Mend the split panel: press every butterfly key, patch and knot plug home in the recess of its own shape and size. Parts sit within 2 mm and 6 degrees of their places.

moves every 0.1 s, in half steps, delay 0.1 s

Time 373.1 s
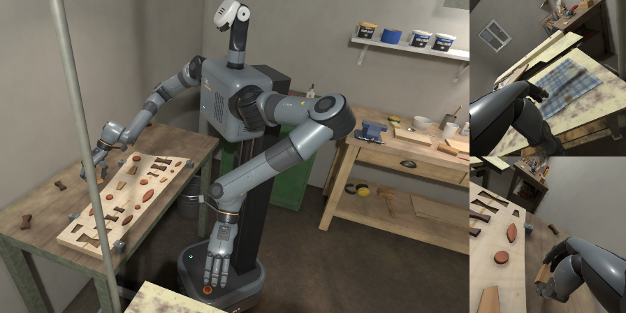C533 R373704494499600498432498427034t517520623i526573625m506567624r486543556e426642598 L504687389500600500513500599096t517513622i529394623m506393625r482393621e566572413

R506498394498472500500
R508498395498472500500
R506498394500474502500e471490410
R505500396500476502500
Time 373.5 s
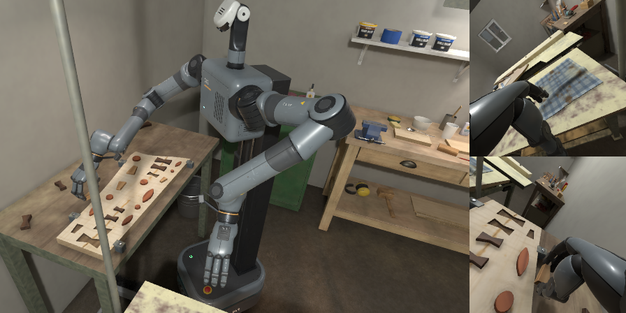C533 R374704471500600498449498414034t517520623i526573625m506567624r486543556e418643579 L504687389500600500514500599096t517513622i529394623m506393625r482393621e566572413

R505498396500476500500
R506498394500476500500
R506498403498478501500t501512498
R506500417498482501500
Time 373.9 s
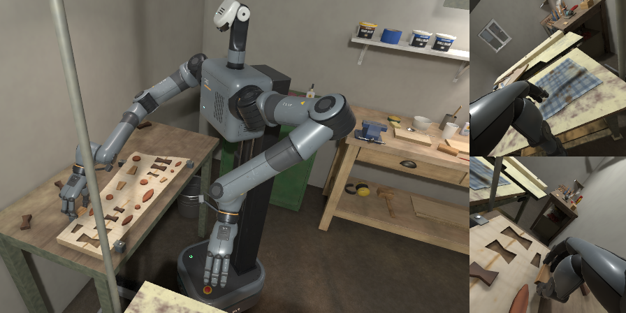C533 R375704447500600498466498406034t517520623i526573625m506567624r486543556e414639556 L504687389500600500513500599096t517513622i529394623m506393625r482393621e566572413

R504508443500488500500
R500520475500492500500
R499520496
R500510502
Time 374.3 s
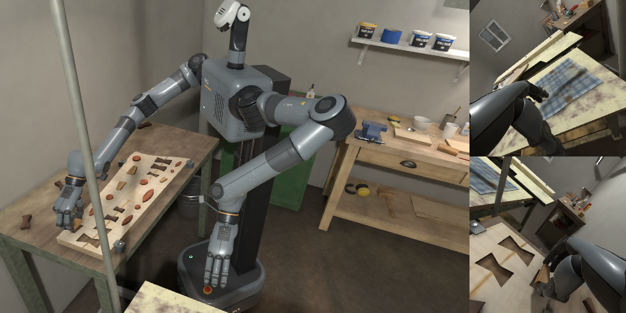C533 R376707437500600498474498403034t516520623i526573625m506568624r486543556e416636541 L504688388500600500513500599096t517513622i529394623m506393625r482393621e566572413

hold
hold
hold
hold
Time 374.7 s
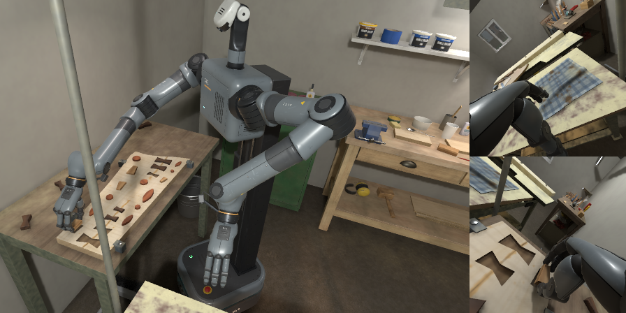C533 R376708437500600497474497403034t516520623i526573625m506568624r486543556e417636540 L504687389500600500514500599096t517513622i529394623m506393625r482393621e566572413

hold
hold
R500502502498512500500
R500504500498520500500
R502506500498514500500
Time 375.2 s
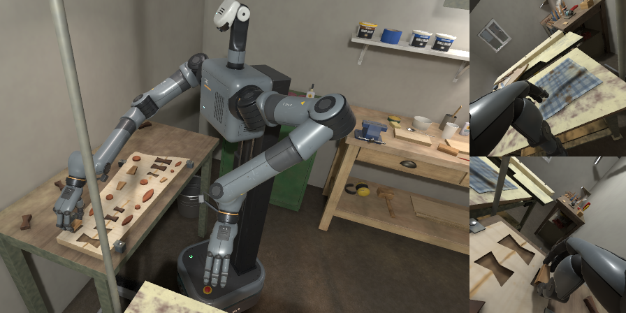C533 R376708437500600497471497404034t516520623i526573625m506568624r486543556e417637541 L504687389500600500514500599096t517513622i529394623m506393625r482393621e566572413

R502506500500506500500
R500508502
R500508500
R500508500
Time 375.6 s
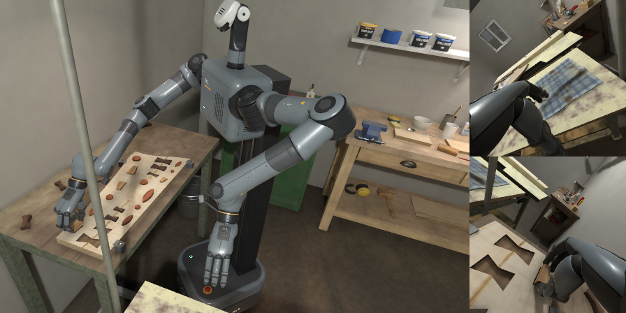C533 R376709437500600497464497407034t516520623i526573625m506568624r486543556e418639541 L504687389500600500514500599096t517513622i529394623m506393625r482393621e566572413

R500506500
R500504500t503512498m500500501
hold
hold
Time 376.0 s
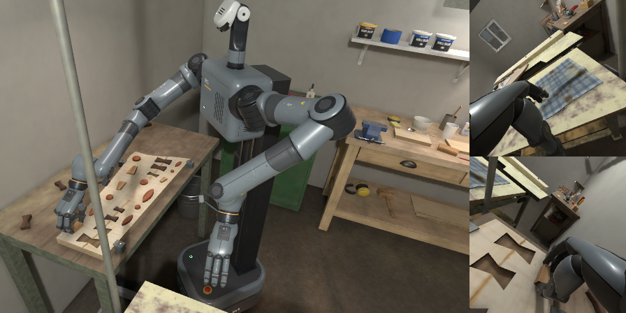C533 R376711437500600497464497407034t516520623i526573625m506568624r486543556e419639540 L504687389500600500514500599096t517513622i529394623m506393625r482393621e566572413

hold
Rt503511498i499490498
Rt503510498i499491498
Rt503509499m500501500
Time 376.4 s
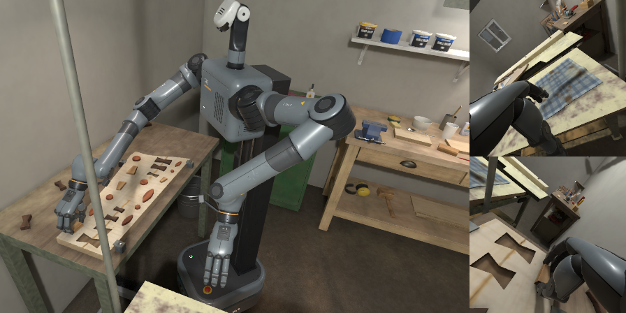C533 R376711437500600497464497407034t516520623i526573625m506568625r486543556e419639540 L504687389500600500514500599096t517513622i529394623m506393625r482393621e566572413

Rt502509499
Ri499490498
Rt502511498m500499500
Rt502512498i499490498
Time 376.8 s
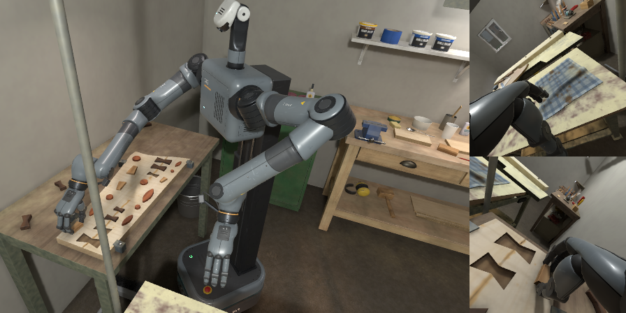C533 R376711437500600497464497407034t517520623i526573625m506568625r486543556e419639540 L504687389500600500514500599096t517513622i529394623m506393625r482393621e566572413

hold
Rt501506499i500495499
R500502500t500499500i500499500m500501500
Ri500501500
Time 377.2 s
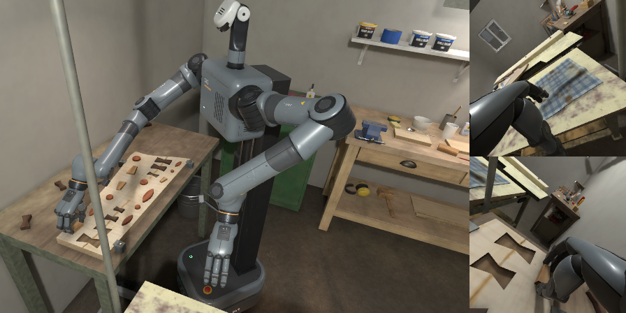C533 R376711437500600497464497407035t516519623i526573625m506568625r486543556e419639540 L504687389500600500514500599096t517513622i529394623m506393625r482393621e566572413

Rt500498500i500502500m500503500
R500498500t500498500i500502500m500503500
R500496500t500497500i500503500m500504500
R500490502t501495500i500505500m500509500r500498504
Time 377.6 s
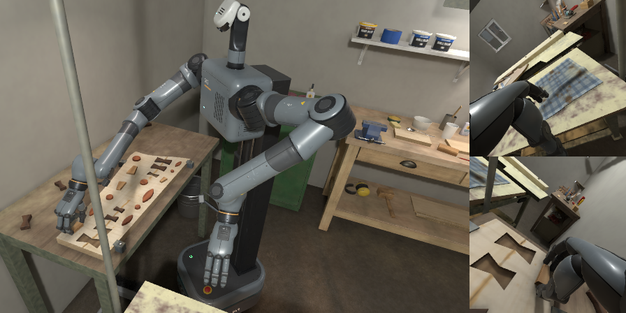C533 R376711437500600497464497407039t516517623i526575625m506571625r486543556e419639540 L504687389500600500513500599096t517513622i529394623m506393625r482393621e566572413

R499482504t501497500r500499505
R501482511r500499505
R503486519r500499506
R504492524502500499500
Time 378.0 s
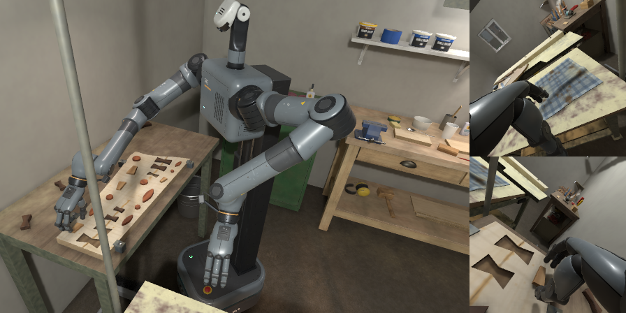C533 R376708439500600497464497407049t517514623i527579625m506579625r487542561e418639543 L504687389500600500513500599096t517513622i529394623m506393625r482393621e566572413

R502498525504500499500t500501500r500499504
R502502523r500499503e490496522
R503508519
R502512515
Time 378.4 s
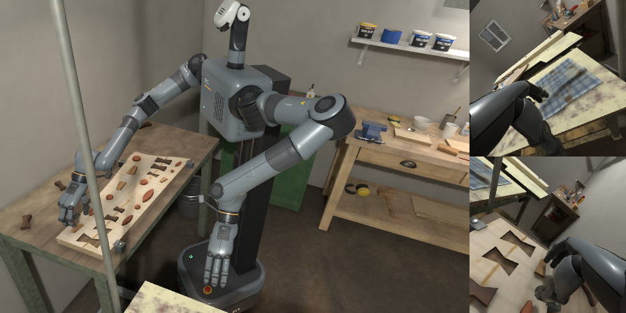C533 R377707444500600499464499407049t517514623i527580625m506579625r487540566e416639549 L504687389500600500514500599096t517513622i529394623m506393625r482393621e566572413

R502516507
R500514502502500500500
hold
hold
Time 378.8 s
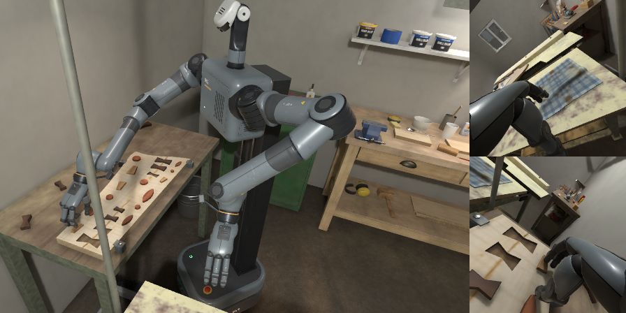C533 R377709445500600499464499407048t517514623i526579625m506579625r487540567e416640550 L504687389500600500514500599096t517513622i529394623m506393625r482393621e566572413

hold
R491488512502502499500t500503500i500497500m500497500
R479472526502506499500t500508500i500495500m500495500
R457474549500510500500t500505500m500495500
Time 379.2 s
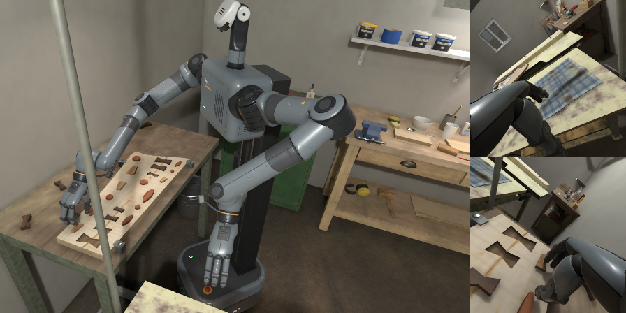C533 R375707447500600499463499407046t517516623i526578625m506578625r487540567e416639551 L504688389500600500513500599096t517513622i529394623m506393625r482393621e566572413

R441490572500512500500t500504500i499495500m500495500
R430498581500512500500t500503500i499495500m500495500
R430500581500514500500t500503500i500495500m500495500
R430502581500516498500t500504500
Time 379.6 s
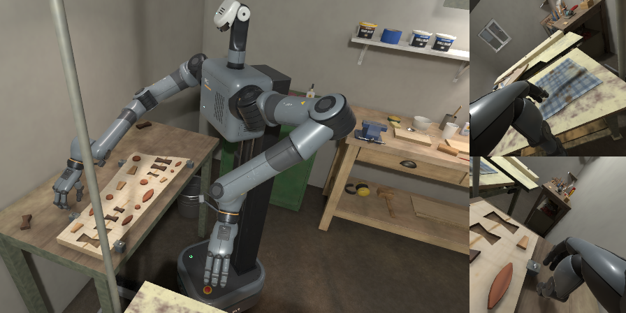C533 R362705462500600499455499411034t517521624i526572625m506571625r487540567e413638561 L504687389500600500514500599096t517513622i529394623m506393625r482393621e566572413

R430500581500516500500t500502500
R430500581500516500500t500507499i500496499m500496499r500500498e491482537
R430500581500516500500t500501500i500499500m500499500r500501500
R428498581502514500500i500501500m500501500r500501500
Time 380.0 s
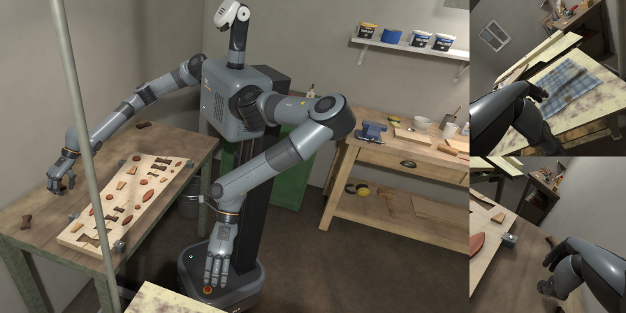C533 R347705480500600499444499417025t517526623i525568624m506567624r487540566e411635570 L504687389500600500514500599096t517513622i529394623m506393625r482393621e566572413

R432504580502514500500i500502500r500500501
R439508571500514500500i500501500
R453518556500512500500
R471524532
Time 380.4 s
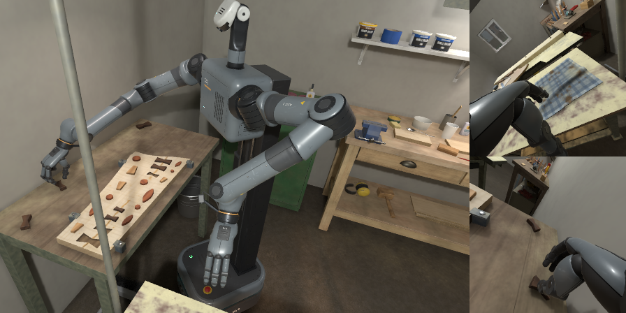C533 R333707497501600499436500423028t517525624i526569624m506569625r487540567e410632575 L504687389500600500514500599096t517513622i529394623m506393625r482393621e566572413

R491528510500504500500
R500518500
hold
R500500500
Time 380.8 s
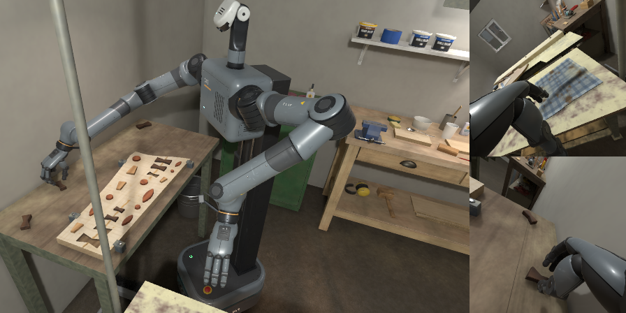C533 R330711500501600499434500425028t517525624i526569624m506569625r487540567e411634572 L504687389500600500514500599096t517513622i529394623m506393625r482393621e566572413

hold
hold
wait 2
R502510499
R502520499t500503500i500498500m500497500
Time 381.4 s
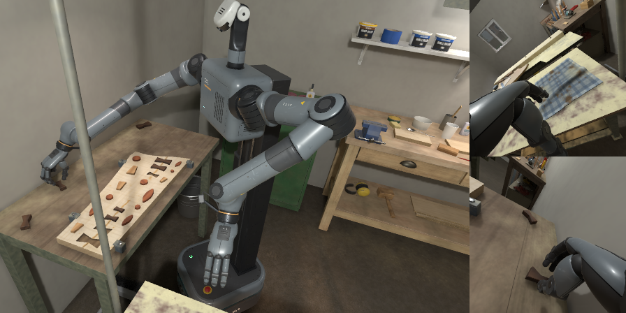C533 R330711499500600499434499425028t517525624i526569624m506569625r487540567e411634572 L504687389500600500513500599096t517513622i529394623m506393625r482393621e566572413

R502524500t500508500i499492500m500491500
R500522502501500502500t500507500i499493500m500494500
R500516500t500505499i500498500m500498499r500500499
R500508500t500501500i500498500m500498500r500500499
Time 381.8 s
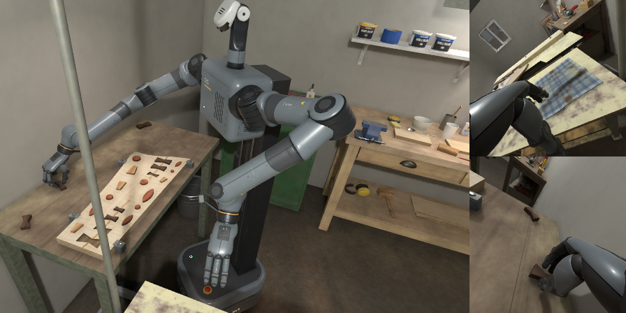C533 R331716499500600499434499425016t517530624i525563625m506563625r487540567e412636570 L504687389500600500514500599096t517513622i529394623m506393625r482393621e566572413

R500502500t500499500i500497500m500497500r500500501
Rt500503499i500497499m500497499r500500499
Rt501509497i500496498m500496498r500500497
Rt501513496i500495498m500496498r500500497
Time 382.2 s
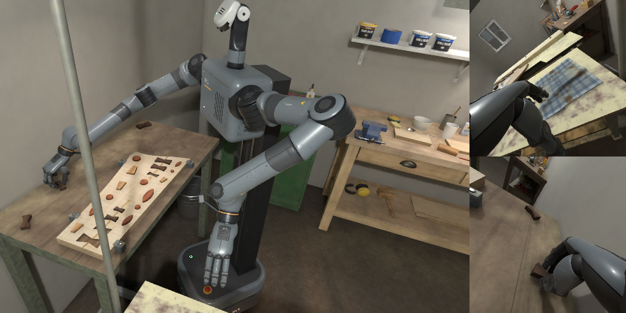C533 R331717499499600500434499425014t517531623i525561625m506561625r487540567e412636569 L504687389500600500513500599096t517513622i529394623m506393625r482393621e566572413

Rr500500497
Rr500500497
Rm500495498
Rr500500497
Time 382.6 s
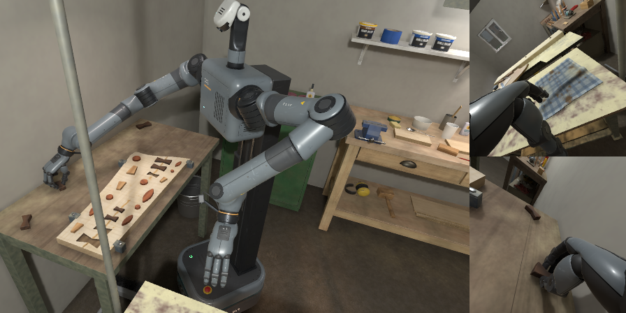C533 R331717499499600500434499425012t517533623i525561624m506561624r487540563e412636569 L504687389500600500514500599096t517513622i529394623m506393625r482393621e566572413

R500494500r500500497
R502470500500498500500
R507446504r500501497
R534442511498494500500e497476569
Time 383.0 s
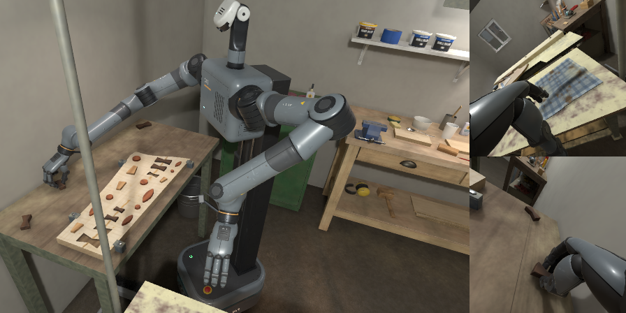C533 R331714499499600500434499425012t517533623i525561624m506561624r487540559e411635571 L504687389500600500513500599096t517513622i529394623m506393625r482393621e566572413

R565450519499490498500
R586472526500490498500r500501499
R598490529500490500500
R602502530500490500500
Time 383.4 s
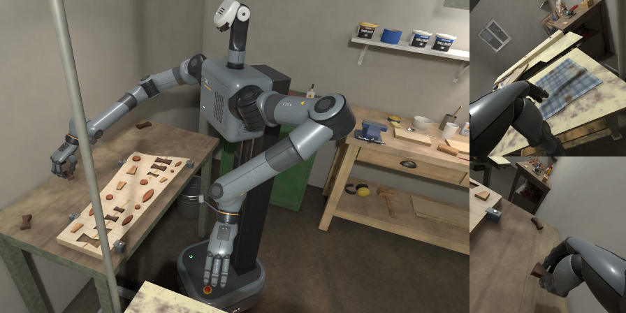C533 R343704503499600499438499421012t517533623i525561624m506561624r487541557e413631588 L504687389500600500514500599096t517513622i529394623m506393625r482393621e566572413

R600502529500490498500
R600502527500490498500
R600502529499488498500
R600502529499488498500
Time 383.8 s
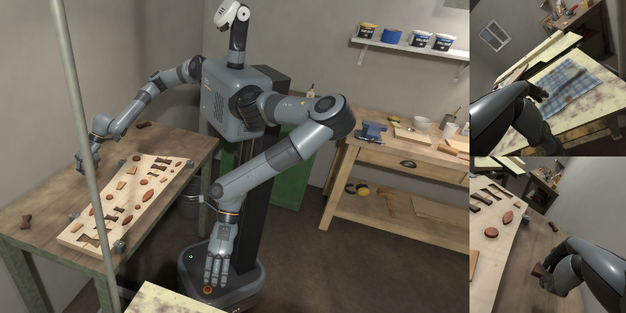C533 R365704509499600500445499417012t517533623i525561624m506561624r487542557e422630604 L504687389500600500514500599096t517513622i529394623m506393625r482393621e566572413

R600502529500490498500
R600500529500490498500
R600500529500488500500
R600500527500490500500
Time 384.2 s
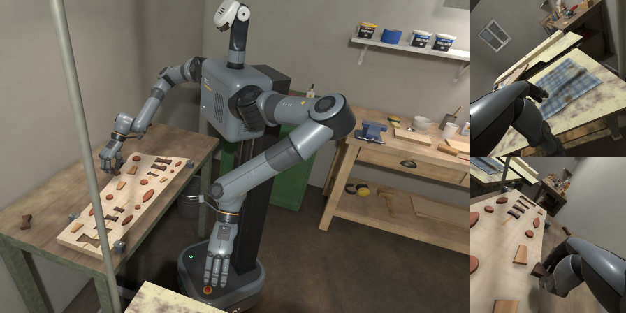C533 R387704516499600500452499412012t517533623i525561624m506561624r487542557e431627616 L504687389500600500514500599096t517513622i529394623m506393625r482393621e566572413

R598500527500490498500
R598502529500490498500
R596502528500490498500e539478533
R587502524500492498500e536482528
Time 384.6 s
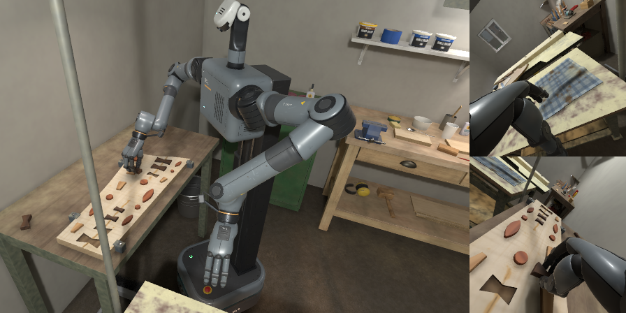C533 R409704522499600500459499409012t517533623i525561624m506561624r487542557e441624625 L504687389500600500513500599096t517513622i529394623m506393625r482393621e566572413

R569506521500494500500e536492521
R540516512500496500500e522504510
R514524503
R502518500
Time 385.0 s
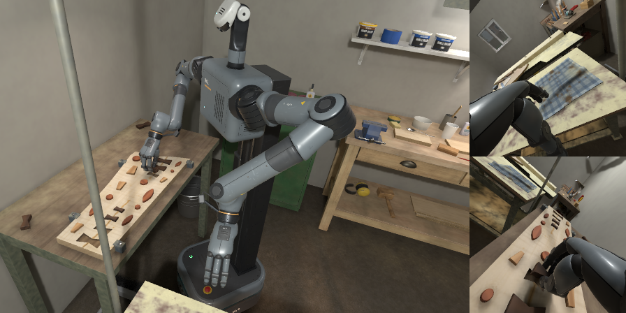C533 R424706526499600500463499407012t517533623i525561624m506561624r487542557e448622630 L504687389500600500514500599096t517513622i529394623m506393625r482393621e566572413

hold
R500502500
hold
hold
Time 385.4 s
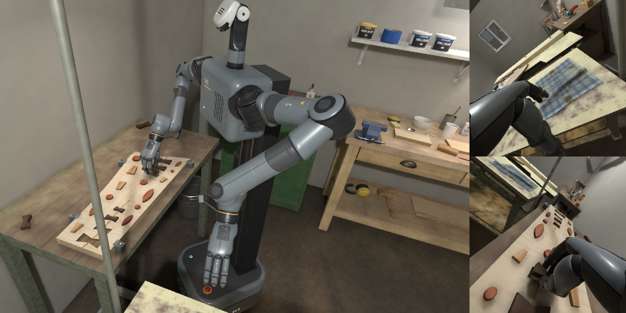C533 R424708526500600500463500407012t517533623i525561624m506561624r487542557e449624630 L504687389500600500514500599096t517513622i529394623m506393625r482393621e566572413

hold
hold
R500504502498494501500
R501510502498490501500
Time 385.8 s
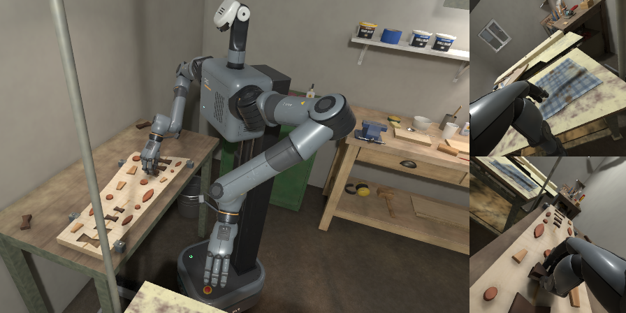C533 R424708526499600499464499407012t517533623i525561624m506561624r487542557e449624629 L504687389500600500514500599096t517513622i529394623m506393625r482393621e566572413

R502510500498494501500
R500508500
R500508500
R500508500
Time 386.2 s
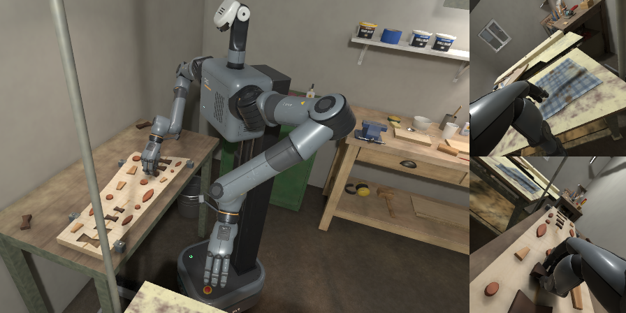C533 R424710527499600498467498405012t517533623i525561624m506561624r487542557e449624629 L504687389500600500514500599096t517513622i529394623m506393625r482393621e566572413

hold
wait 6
R500502500t501505499i500497499m500497499
Rt501500500i500499500m500499500
Rt500499500i500501500m500501500
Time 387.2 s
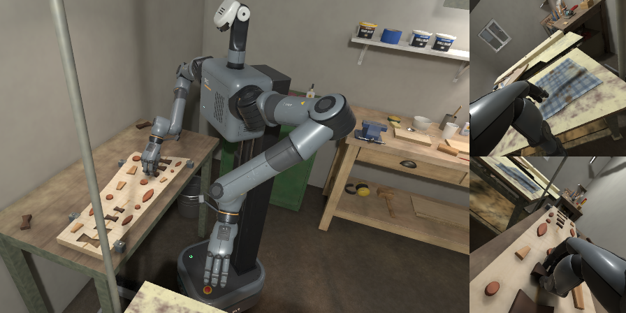C533 R424711527499600498467498405012t517533623i525561624m506561624r487542557e449625629 L504687389500600500514500599096t517513622i529394623m506393625r482393621e566572413

R500498500t500499500i500502500m500502500
R500496500t500498500i500503500m500503500
R500494500
R500488502
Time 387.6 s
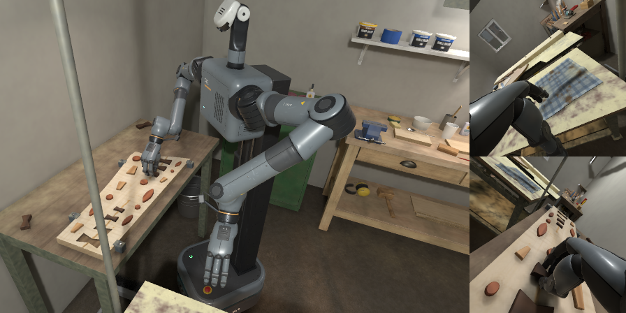C533 R424711527499600498467498405016t517531623i525563624m506563624r487542557e449625629 L504687389500600500514500599096t517513622i529394623m506393625r482393621e566572413

R501482504t500498500i500501500m500502500r500499504
R505482514502500499500i500501500r500498506
R509488521t500498500i500501500r500498507
R508500518502500499500i500501500r500499506
